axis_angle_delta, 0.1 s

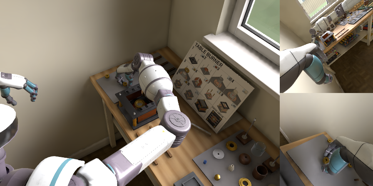R 881 -199 28, 0 0 -100, 48 88 0, 34, tips 21 31 153, 34 86 154, 9 85 154. L 500 178 255, 1 0 -100, -50 86 -1, 58, tips 21 -19 153, 30 -97 154, 6 -97 155. Base. Camera -123 -447 1100, 66 10 -75, 15 -99 0

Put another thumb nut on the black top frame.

right position: 0.0 0.0 0.0; rotation: 0.97 -0.14 -0.19 0.2; gripper: 1.7; thumb: 0.0 1.0 0.0; index: 0.0 -1.0 0.0; middle: 0.0 -1.0 0.0
left position: 0.0 0.0 0.0; gripper: 5.8; thumb: 0.0 0.0 0.0; index: 0.1 0.0 0.0; middle: 0.0 0.0 -0.1
base: 0.0 0.0 0.0
